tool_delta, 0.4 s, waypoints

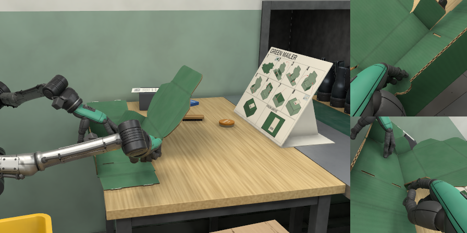R -88 439 978, 4 94 35, 10 -35 93, 0, tips 33 78 94, 28 110 121, 6 40 64, -10 38 59, -22 38 55. L -240 451 1185, 8 100 2, -99 8 -11, 96, tips 16 8 123, 21 -106 124, 3 -110 124, -12 -107 121, -27 -102 103. Base. Camera 1211, 0 29 96, 100 0 0

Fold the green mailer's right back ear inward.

R529542506500499503500t500500500i501501500m500500500r500499500l500500500 L500503506497501501490t500500500i500500500m502509502r500500500l499497498 B500500500
